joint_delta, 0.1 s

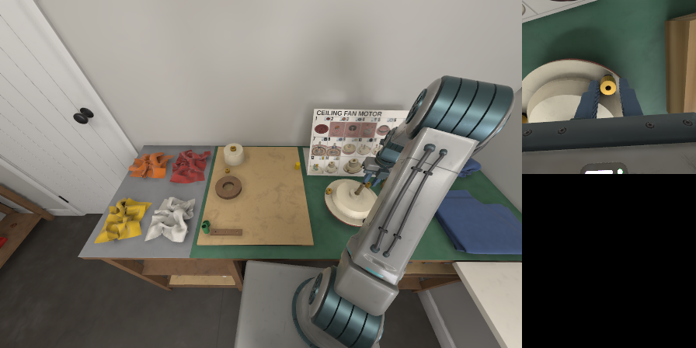R joints 25 36 -3 102 2 42 -24, 519 -233 91, 0 0 -100, -8 -100 0, 26. Torso joints 530. Base. Camera 0 158 717, 64 7 -77, 10 -99 0

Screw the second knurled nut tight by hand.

R500501500499500500500474 B500500500
